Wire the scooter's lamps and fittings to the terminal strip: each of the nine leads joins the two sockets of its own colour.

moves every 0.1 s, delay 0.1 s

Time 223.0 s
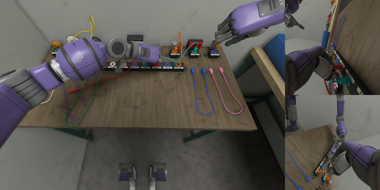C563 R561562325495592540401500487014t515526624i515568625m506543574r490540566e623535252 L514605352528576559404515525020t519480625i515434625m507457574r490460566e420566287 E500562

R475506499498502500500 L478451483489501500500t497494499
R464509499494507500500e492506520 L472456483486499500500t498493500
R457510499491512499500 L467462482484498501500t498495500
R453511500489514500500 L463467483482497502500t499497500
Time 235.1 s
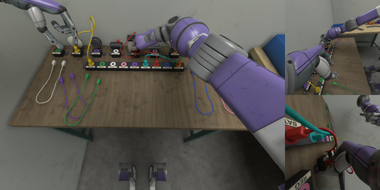C562 R493612379457573553414484452000t513540622i515562625m507545563r490543555e544555301 L444562326518591464411500455014t515474625i515433625m507457574r490460566e387535269 E500562

hold
hold
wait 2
Le502508501
Re501503500 Le504516503
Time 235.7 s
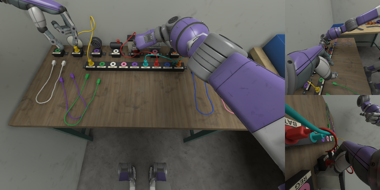C562 R493612379457573553414484452000t513540622i515562625m507545563r490543555e543555301 L444562326518591464411500455014t515474625i515433625m507457574r490460566e386535269 E500562

Le505520503
Re501503499 Le507520504
Le508520505
Le510521506
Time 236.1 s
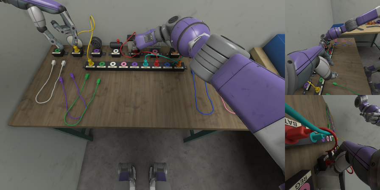C562 R493612379457573552414484452000t513541622i515562625m507545563r490543555e544555301 L444562325518591464411500454014t515474625i515433625m507457574r490460566e388543270 E500562

Le511522506
Re496500500 Le513522507
Le515522508
Re496500500 Le512516506
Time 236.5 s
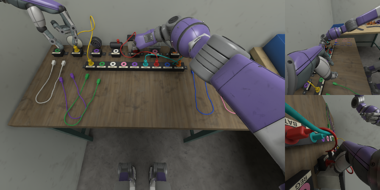C562 R493612379457573552414484452000t513541622i515562625m507545563r490543555e544555301 L444562325518591464411500454014t515474625i515433625m507457574r490460566e393552272 E500562

hold
hold
hold
R501502500 L496501511500498500500e499495502
